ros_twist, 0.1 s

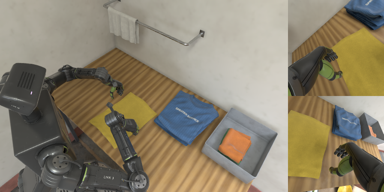R 384 -53 943, -18 10 -98, 98 -4 -19, 48, tips 15 15 124, 21 78 126, 4 79 126, -13 79 122, -28 81 109. L 440 223 938, -19 -14 -97, -93 -28 22, 49, tips 15 -15 124, 21 -78 125, 4 -79 126, -13 -79 122, -28 -81 109. Base. Camera 199 -600 1924, 31 57 -76, 88 -48 0

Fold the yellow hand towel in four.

right_twist: {linear: {x: -0.016, y: 0.043, z: -0.002}, angular: {x: -0.23, y: -0.29, z: 0.48}}
right_gripper: {position: 0.049}
right_thumb: {thumb_x: 0.000, thumb_y: 0.000, thumb_z: 0.000}
right_index: {index_x: 0.000, index_y: 0.000, index_z: 0.000}
right_middle: {middle_x: 0.000, middle_y: 0.000, middle_z: 0.000}
right_ring: {ring_x: 0.000, ring_y: 0.000, ring_z: 0.000}
right_little: {little_x: 0.000, little_y: 0.000, little_z: 0.000}
left_twist: {linear: {x: 0.041, y: 0.016, z: -0.001}, angular: {x: 0.33, y: -0.21, z: -0.37}}
left_gripper: {position: 0.049}
left_thumb: {thumb_x: 0.000, thumb_y: 0.000, thumb_z: 0.000}
left_index: {index_x: 0.000, index_y: 0.000, index_z: 0.000}
left_middle: {middle_x: 0.000, middle_y: 0.000, middle_z: 0.000}
left_ring: {ring_x: 0.000, ring_y: 0.000, ring_z: 0.000}
left_little: {little_x: 0.000, little_y: 0.000, little_z: 0.000}
cmd_vel: {linear: {x: 0.000, y: 0.000}, angular: {z: 0.00}}
